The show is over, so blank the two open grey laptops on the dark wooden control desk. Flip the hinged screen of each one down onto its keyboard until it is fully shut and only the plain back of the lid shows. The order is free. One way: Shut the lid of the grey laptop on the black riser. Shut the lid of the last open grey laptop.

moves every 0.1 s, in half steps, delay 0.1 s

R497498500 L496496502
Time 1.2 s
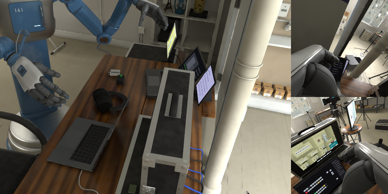C536 R416671505568565534539508408136t521485675i530648677m506649678r482650673l460647646e268686537 L520660669513554417402492480136t521515675i530352677m506351678r482350673l460353646e432719754

Lt510495502i500495498m500499500
Lt552463501i502479490m500487498r500495499l500499499
L497498500t581420481i505460476m500467494r498483494l496494496
Lt568386452i507453466m500452483r495459479l491486490
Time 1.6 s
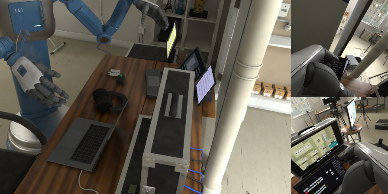C536 R416671505567565535539508408136t521485675i530648677m506649678r482650673l460647646e268686537 L520660669513554417402492480122t578477675i532333669m506334676r482343671l460354646e432719754

Lt510382434i506467474m501451472r494455472l485474478
Lt472417451m501476483r496474482l487477479
Lt475463478i501494493m500485485r498486486l492487487
Lt489492497i500500498m500495494l497495494
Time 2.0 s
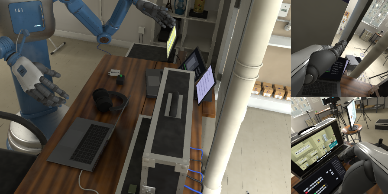C536 R416671505567565534539508408136t521485675i530648677m506649678r482650673l460647646e268686537 L520660669513554417402492480041t586356607i538301644m506288651r476299644l445330627e432719754

Lt500501501i498525514m500512508r500502501l499500499
Lt504504502i496558514m500550523r502532519l502513508
Lt505505504i496573501m501579514r504566520l506540514
Lt506506504i498551489m501568497r504571506l509561504
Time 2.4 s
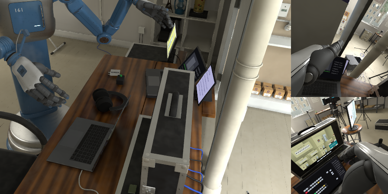C536 R416671505567565535539508408136t521485675i530648677m506649678r482650673l460647646e268686537 L520660669513554417402492480000t588360611i533363659m506340670r478335660l448349638e432719754

Lm500537491r503550493l507549494
Li500507496r501523493l503525492
Lm500506497r501509496
Li500501499r500505496l501505496
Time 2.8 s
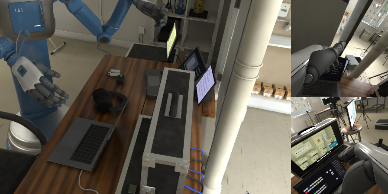C536 R416671505567565534539508408136t521485675i530648677m506649678r482650673l460647646e268686537 L520660669513554417402492480000t592364613i533386649m507378660r481385653l454399633e432719754

Rt507504502i501505498m500501500 Lm500503498
Rt541530503i505523489m500515498r499506498l499501499
Rt574576486i512543473m501535491r495525491l493508495
Rt568614457i516550461m502554476r491537482l483517487
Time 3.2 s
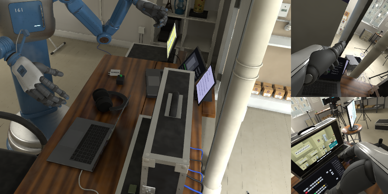C536 R416671505567565534539508408129t569518677i536670667m506668675r480660670l458647646e268686537 L520660669513554417402492480000t592364613i533386649m507381658r481388650l455403629e432719754

Rt535599449i513534470m502547473r488546468l479526476
Rt501560464i507517482m501530477r491533472l480522475
Rt494523485m501513487r495519480l486513482
Rt492511495i501506492m501509490
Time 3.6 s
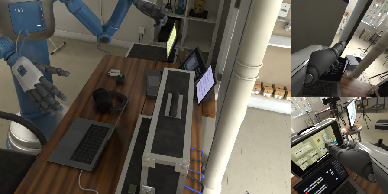C536 R416671504567565534539508408071t602619625i548704638m508717645r468708635l434672622e268686537 L520660669513554417402492480000t592364613i533386649m507381658r481388650l455403629e432719754

Rt495506497i500504495m501500500r499501498
R499500507498498499500i500498502m500490512r500495506l499500500 L503500500501500498500
R503506518496496499500i499492509m500483517r501491510l500496504 L513506497504500495500
R510516535493492499500i498488513m500482517r501489511l502492508 L528516492509500492500
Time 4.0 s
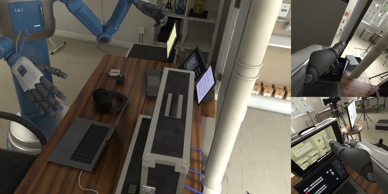C536 R417672506567565535540507409060t597625623i548702639m508710653r468701644l431671623e268687537 L521661669513555417402494480000t592364613i533386649m507381658r481388650l455403629e433719754

R521526551490488500500i498486513m500481515r501490509l503489510 L544524487513500490500
R531534569486484499500i498485513m500492507r501492506l503488510 L557530485516500487500
R539542584483480499500i498488510m500488507r501493504l502493506 L562532484517500486500
R545548594482478500500i499490507m500491505r501491504l502491507e526532522 L561532483517498486500
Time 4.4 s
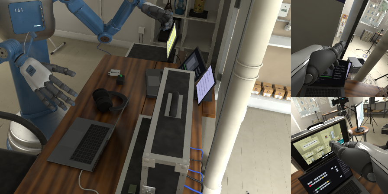C536 R423679518564569535550498413042t597625623i545684656m508693668r471683661l435657636e269690540 L533667666517562423402503481000t592364613i533386649m507381658r481388650l455403629e436716755

R545548594482478500500i500500499m500501499r499512489l500499501 L561530483517498486500
R543548592481478498500t499501500i500499500m500497502r499509491l500499501 L561530483517498486500
R545548594481478498500t496503499i499495503m500493504r501497501l501498501 L561528483517498486500
R545550594481478498500t493505498i499492506m500489506r502487509l501495503 L561530483517498486500
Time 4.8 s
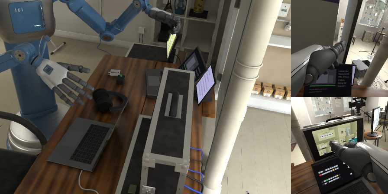C536 R433690537558574535562487423035t596626622i545679658m508685672r470687655l436653638e275696544 L546674662523569431403514482000t592364613i533386649m507381658r481388650l455403629e440713756

R547548593481478498500i499492505m500493504r501490507e542526522 L561528483517498486500
R547548591481478498500t494504498i499494503m500494503r501493504l501496502e543524523 L561530483517498486500e528482497
R549548592483478499500t506495502i500500499m500506496r500496502l501498501e548522524 L562528481517498483500
R548548589482478500500i500503499r500498501e549516522 L562528481517500483500
